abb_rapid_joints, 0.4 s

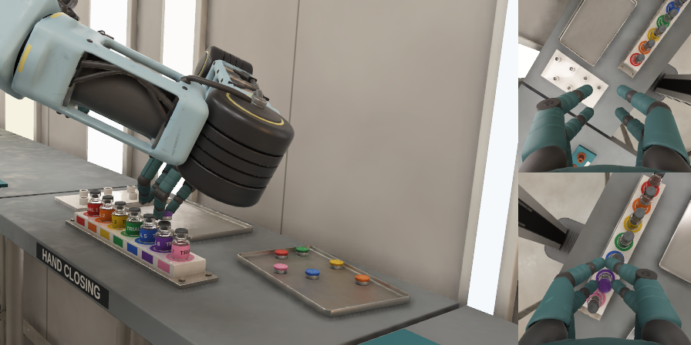R joints 56 44 -59 109 90 -88 36, 407 -83 99, -17 41 -90, 92 39 -1, 0, tips 19 -6 130, 19 7 131, -19 17 131, -19 -17 131. L joints 111 68 -103 107 -74 81 -112, 478 263 205, 12 -23 -97, -87 -50 1, 31, tips 19 24 131, 19 -24 131, -19 -24 131, -19 24 131. Torso joints 711. Base. Camera -165 -859 332, 70 69 -18, 71 -70 7
T_ROB_R: MoveAbsJ [55.8,43.7,-59.0,109.3,90.3,-87.8,36.0], vmax, fine, tool0;
T_ROB_R: g_MoveTo 0.0;
T_ROB_R: Set_thumb [18.6,-6.0,130.5];
T_ROB_R: Set_index [18.6,7.2,130.6];
T_ROB_R: Set_middle [-18.6,17.4,131.0];
T_ROB_R: Set_ring [-18.6,-17.2,130.8];
T_ROB_L: MoveAbsJ [111.1,67.8,-102.5,106.6,-74.5,80.5,-112.0], vmax, fine, tool0;
T_ROB_L: g_MoveTo 31.3;
T_ROB_L: Set_thumb [18.6,23.8,131.0];
T_ROB_L: Set_index [18.6,-23.8,131.0];
T_ROB_L: Set_middle [-18.6,-23.6,130.8];
T_ROB_L: Set_ring [-18.6,23.6,131.1];
Set_torso [711.5];
Set_base [0.0,0.0,0.0];

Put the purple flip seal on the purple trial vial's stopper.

T_ROB_R: MoveAbsJ [55.0,43.7,-59.4,109.1,89.6,-87.1,35.4], vmax, fine, tool0;
T_ROB_R: Set_thumb [18.6,-4.9,130.3];
T_ROB_R: Set_index [18.6,3.5,128.8];
T_ROB_R: Set_middle [-18.6,12.4,129.5];
T_ROB_R: Set_ring [-18.6,-12.5,129.2];
T_ROB_L: Set_thumb [18.6,24.1,131.0];
T_ROB_L: Set_index [18.6,-23.6,131.0];
T_ROB_L: Set_middle [-18.6,-24.0,130.8];
T_ROB_L: Set_ring [-18.6,24.1,131.1];
Set_base [-0.2,0.2,0.0];
